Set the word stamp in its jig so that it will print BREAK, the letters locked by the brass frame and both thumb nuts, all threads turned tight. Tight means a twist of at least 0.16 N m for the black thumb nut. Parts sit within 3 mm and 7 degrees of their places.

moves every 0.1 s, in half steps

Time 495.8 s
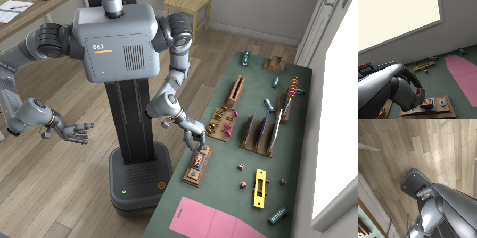C548 R413700413587540529456589511096t517487622i529606623m506607625r482607621e325659466 L519712409510594469401512506003t516468623i525441625m506455563r486458556e502693511

R502500500 L502500502 B500500545
B500500552
B500500547
B500500533
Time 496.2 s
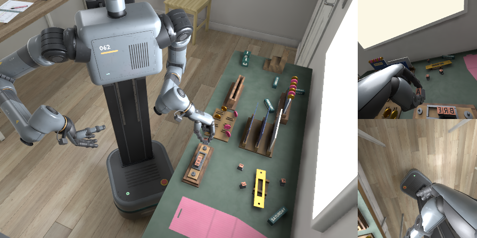C548 R424700410582540542455589504096t517487622i529606623m506607625r482607621e329659450 L530712421514594470401512491003t516468623i525441625m506455563r486458556e497693519

B500500514
L496498499
hold
L500500500
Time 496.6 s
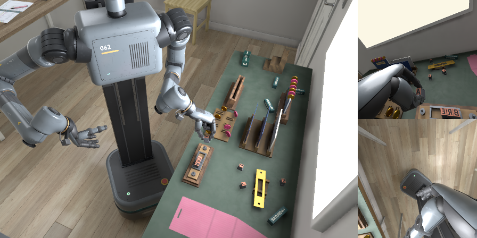C548 R424700410581540543455589503096t517487622i529606623m506607625r482607621e330659447 L530712422515594470401512490003t516468623i525441625m506455563r486458556e496693521

hold
hold
hold
hold
L506498509500498500500
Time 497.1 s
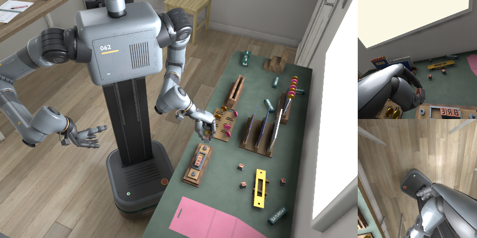C548 R424700410581540543455589503096t517487622i529606623m506607625r482607621e330659447 L530712422514594470401512490003t516468623i525441625m506455563r486458556e496693520

L513496520500494500500
L516500525500492500500
L516504523500492498500
L509502514
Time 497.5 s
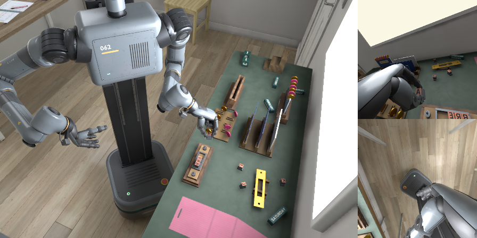C548 R424700410581540543455589503096t517487622i529606623m506607625r482607621e330659447 L533712427516594471402512485003t516468623i525441625m506455563r486458556e496691524

hold
hold
hold
B500500495
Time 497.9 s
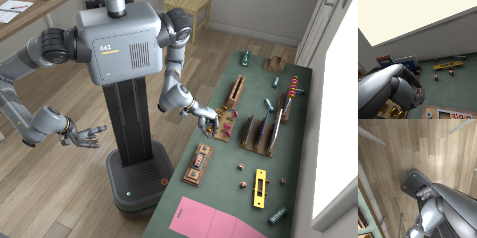C548 R424700410581540543455589503096t517487622i529606623m506607625r482607621e330659447 L534712427517594471402513485003t516468623i525441625m506455563r486458556e496691525

B500500480
L498500498 B500500461
R498500500 B500500449
R496500501 B500500449
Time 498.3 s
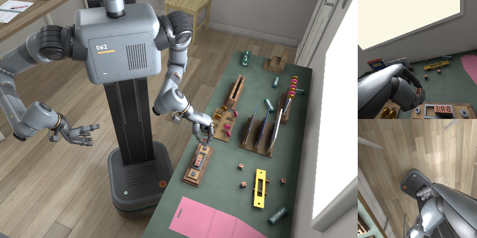C548 R416700412586540533455589509096t517487622i529606623m506607625r482607621e327659458 L526712417513594469401513496003t516468623i525441625m506455563r486458556e499691519

B500500459
B500500478
R504500499
L504500501
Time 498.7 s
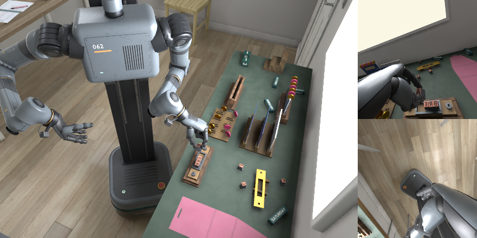C548 R411700414588540527456589511096t517487622i529606623m506607625r482607621e325659468 L522712412511594468401513502003t516468623i525441625m506455563r486458556e502691514

hold
L500500500
hold
hold
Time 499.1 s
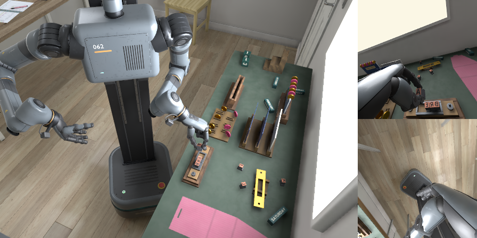C548 R411700414587540528456589511096t517487622i529606623m506607625r482607621e325659467 L522712412512594468401513502003t516468623i525441625m506455563r486458556e502691514

hold
L492498492500504502500
L484496483502506502500
L481500478500508500500
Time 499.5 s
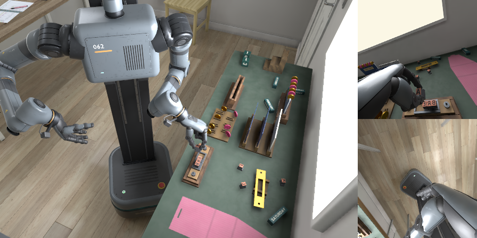C548 R411700414587540528456589511096t517487622i529606623m506607625r482607621e325659467 L520711410510595469401512505003t516468623i525441625m506455563r486458556e501692512

L481502480498508500500
L489502488
hold
hold
hold
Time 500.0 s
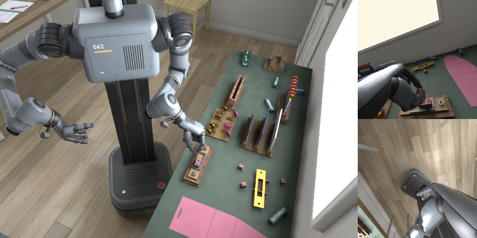C548 R411700414587540528456589511096t517487622i529606623m506607625r482607621e325659467 L518712407509594468401512508003t516468623i525441625m506455563r486458556e501693510

B500500505
B500500520
B500500538
L502500502 B500500551
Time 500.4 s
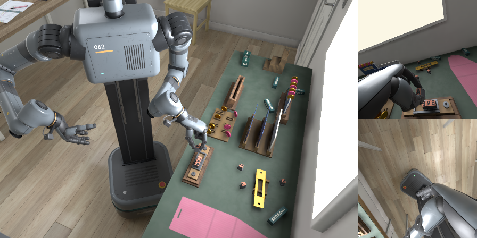C548 R415700412586540532456589509096t517487622i529606623m506607625r482607621e326659461 L522712412511594468401512502003t516468623i525441625m506455563r486458556e500693514

R504500499 B500500551
B500500540
B500500521
hold
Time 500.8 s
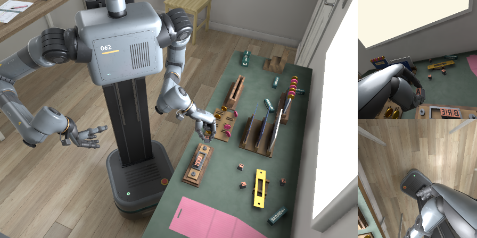C548 R425700410581540543455589503096t517487622i529606623m506607625r482607621e330659446 L531712423514594470401512490003t516468623i525441625m506455563r486458556e496693521

R496500501 L498500498
hold
hold
hold
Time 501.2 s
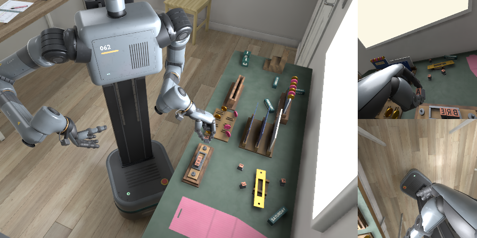C548 R424700410581540542455589504096t517487622i529606623m506607625r482607621e330659447 L530712422514594470401512491003t516468623i525441625m506455563r486458556e496693521

hold
hold
L507498511500496500500
L513496520502494500500
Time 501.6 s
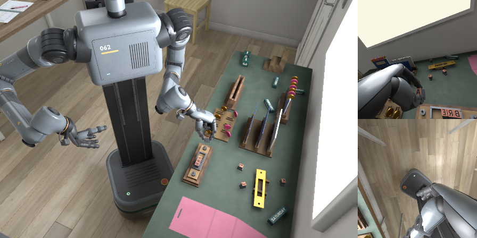C548 R424700410581540542455589504096t517487622i529606623m506607625r482607621e330659447 L531712423515594470401512489003t516468623i525441625m506455563r486458556e496693521

L516500525502492500500
L516504525500492498500
L509502514
hold
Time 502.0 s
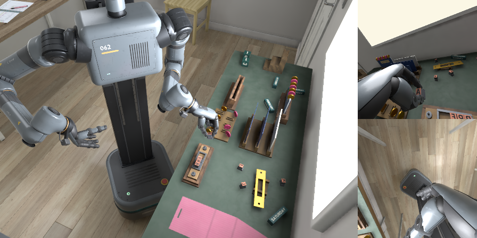C548 R424700410581540542455589504096t517487622i529606623m506607625r482607621e330659447 L534712427517594471402513485003t516468623i525441625m506455563r486458556e495691524

hold
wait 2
B500500495
B500500481
B500500462
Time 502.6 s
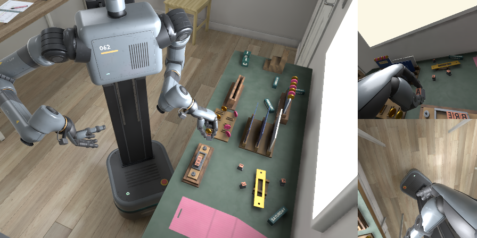C548 R422700410583540540455589505096t517487622i529606623m506607625r482607621e329659449 L532712424516594470402513488003t516468623i525441625m506455563r486458556e496691523

R498500500 L498500498 B500500449
R496500501 B500500448
Lt504485496i499516494 B500500459
B500500477
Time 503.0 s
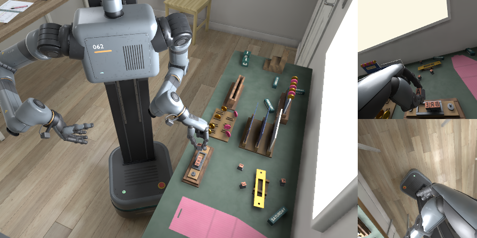C548 R411700414588540527456589511096t517487622i529606623m506607625r482607621e325659466 L522712412512594469401513502003t517468623i525441625m506455563r486458556e501691514

R504500499 L502500502
hold
hold
hold
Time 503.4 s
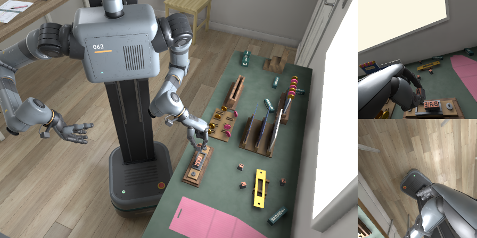C548 R411700414588540527456589512096t517487622i529606623m506607625r482607621e325659467 L522712412511594469401513502003t517468623i525441625m506455563r486458556e501691514

hold
hold
hold
L494498491500504502500
